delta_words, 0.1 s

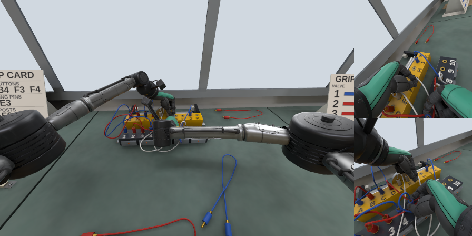R -70 360 434, -50 71 49, 70 1 71, 2, tips 16 34 124, 16 56 126, 7 45 63, -10 43 56, -21 42 51. L -25 339 498, 21 96 -17, -64 0 -77, 0, tips 15 -46 125, 20 -54 127, 7 -45 63, -10 -43 56, -22 -42 51. Base. Camera 429, 1 58 82, 100 -1 0

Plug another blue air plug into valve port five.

R right 1 down 16 near 1 tipnear 1 close 2t503536482i507465479m500500500r500500500l500500500 L down 1 away 1 tipaway 0t502484494i499517493m500500500r500500500l500500500 B500500500
